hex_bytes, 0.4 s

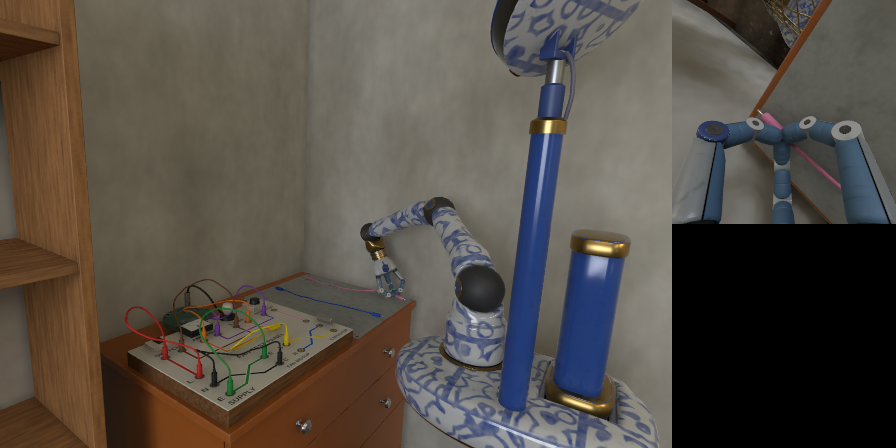R 239 513 1384, 40 89 -23, -77 46 44, 4, tips 0 -12 129, 8 2 131, -9 2 131. Base. Camera 1439, 1 18 98, 100 -4 0

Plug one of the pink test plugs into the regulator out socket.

8065933F3659772829FFF8008247F37E58027FE8297ED7F4800800800
